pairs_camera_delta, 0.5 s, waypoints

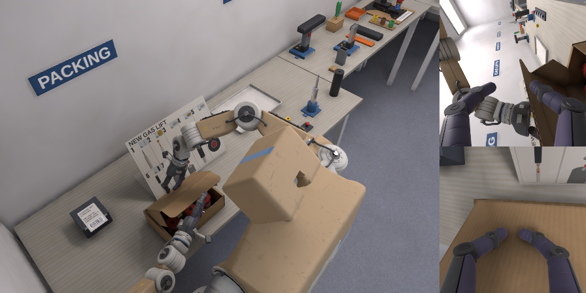R -192 168 1374, -28 76 59, 68 -28 68, 16, tips 0 -16 146, 0 17 147. L -57 188 1210, 39 -70 60, -15 60 79, 49, tips 0 33 146, 0 -32 147. Base. Camera 1276, -4 -67 -74

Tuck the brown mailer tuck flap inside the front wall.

R: position x=-1 y=+0 z=+1 rotation rx=-0.1 ry=+0.0 rz=+0.0 grip=-2 thumb thumb_x=+0 thumb_y=-1 thumb_z=+0 index index_x=+0 index_y=-2 index_z=-1 | L: position x=-4 y=-12 z=+1 rotation rx=-30.8 ry=+17.5 rz=+11.4 grip=+1 thumb thumb_x=+0 thumb_y=+0 thumb_z=+0 index index_x=+0 index_y=-1 index_z=+0 | base forward=+0 left=+0 turn_left=+0.0
